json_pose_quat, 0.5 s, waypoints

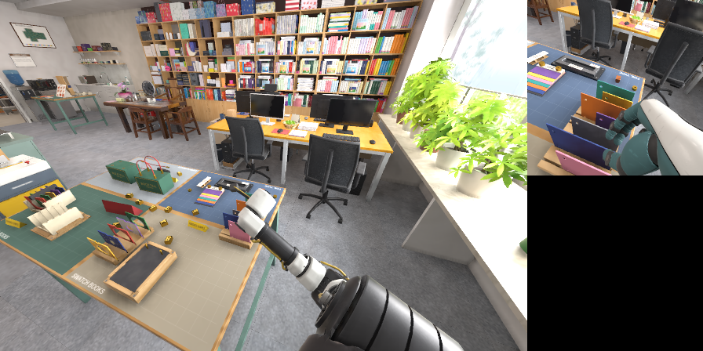R 477 -411 175, 37 20 -91, 41 -91 -3, 12, tips 15 33 124, 23 60 125, 6 61 125, -10 40 66, -22 39 59. Base. Head -46 32. Camera 55 -69 712, 59 -60 -54, -72 -70 0
{"arm": {"position": [0.477, -0.411, 0.175], "rotation": [0.059, -0.955, -0.203, -0.209], "gripper": 0.012, "thumb": [0.015, 0.033, 0.124], "index": [0.023, 0.060, 0.125], "middle": [0.006, 0.061, 0.125], "ring": [-0.010, 0.040, 0.066], "little": [-0.022, 0.039, 0.059]}, "base": [0.000, 0.000, 0.000], "head": [-0.799, 0.564]}

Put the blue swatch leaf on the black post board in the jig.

{"arm": {"position": [0.476, -0.416, 0.125], "rotation": [0.059, -0.956, -0.199, -0.209], "index": [0.023, 0.061, 0.125], "middle": [0.006, 0.060, 0.126], "little": [-0.021, 0.040, 0.059]}, "head": [-0.796, 0.564]}
